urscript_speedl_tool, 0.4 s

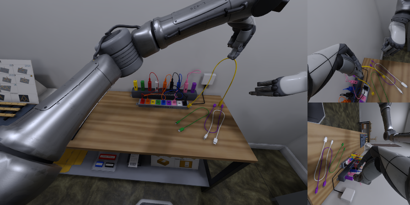R 448 296 390, -20 67 71, -96 0 -27, 13, tips 15 30 134, 16 72 135, 7 47 81, -11 43 72. L 304 165 434, 0 100 0, -77 0 -64, 0, tips 19 -46 124, 19 -58 124, 7 -48 70, -11 -45 61. Base. Head 4 42. Camera 558, 0 67 74, 100 0 0

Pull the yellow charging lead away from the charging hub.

speedl(in_tool([0.000, 0.000, 0.000, 0.00, 0.00, 0.00]), a=5) # right
rq_move(223) # right
set_thumb([0.000, 0.000, 0.000]) # right
set_index([0.000, 0.000, 0.000]) # right
set_middle([0.000, 0.000, 0.000]) # right
set_ring([0.000, 0.000, 0.000]) # right
speedl(in_tool([0.003, 0.000, -0.061, 0.00, 0.00, 0.00]), a=5) # left
rq_move(255) # left
set_thumb([0.000, 0.000, 0.000]) # left
set_index([0.000, 0.000, 0.000]) # left
set_middle([0.000, 0.000, 0.000]) # left
set_ring([0.000, 0.000, 0.000]) # left
set_base([0.000, 0.000, 0.000])
set_head([0.00, 0.00])
